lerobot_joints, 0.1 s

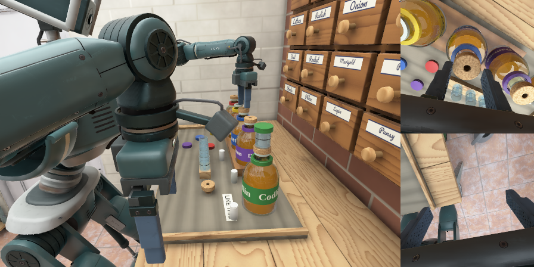R joints 118 81 -96 130 -72 104 -129, 310 -318 234, 0 0 -100, 0 -100 0, 110. L joints 112 42 -105 80 -75 92 -128, 531 263 230, 1 1 -100, 27 -96 0, 44. Torso joints 337. Base. Camera 371 -546 443, -2 93 -38, 100 0 -5
{"right_j1.pos": 118.0, "right_j2.pos": 80.5, "right_j3.pos": -95.6, "right_j4.pos": 129.6, "right_j5.pos": -72.0, "right_j6.pos": 103.9, "right_j7.pos": -128.9, "right_grip.pos": 100, "left_j1.pos": 112.1, "left_j2.pos": 42.2, "left_j3.pos": -105.4, "left_j4.pos": 80.2, "left_j5.pos": -74.5, "left_j6.pos": 92.5, "left_j7.pos": -128.4, "left_grip.pos": 40, "t1.pos": 337.3, "forward.pos": 0.0, "left.pos": 0.0, "turn_left.pos": 0.0}

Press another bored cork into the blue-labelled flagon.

{"right_j1.pos": 118.0, "right_j2.pos": 80.5, "right_j3.pos": -95.6, "right_j4.pos": 129.6, "right_j5.pos": -72.0, "right_j6.pos": 103.9, "right_j7.pos": -128.9, "right_grip.pos": 100, "left_j1.pos": 112.1, "left_j2.pos": 42.2, "left_j3.pos": -105.4, "left_j4.pos": 80.3, "left_j5.pos": -74.6, "left_j6.pos": 92.4, "left_j7.pos": -128.4, "left_grip.pos": 20, "t1.pos": 337.3, "forward.pos": -0.1, "left.pos": 0.0, "turn_left.pos": 0.0}
